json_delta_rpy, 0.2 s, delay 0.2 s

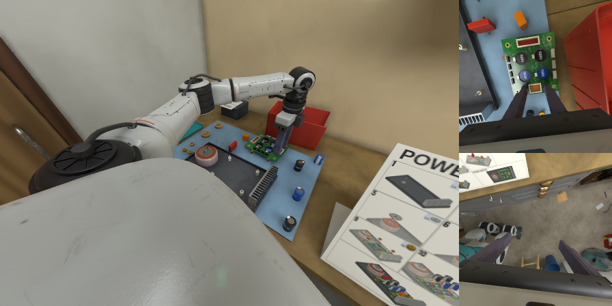R 275 -416 216, 0 0 -100, 0 -100 0, 128. L 541 359 41, 0 0 -100, 95 30 0, 45. Base. Head 58 42. Camera 115 71 440, 40 63 -67, 84 -54 0

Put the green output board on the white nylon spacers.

{"left": {"grip": 0.04}}
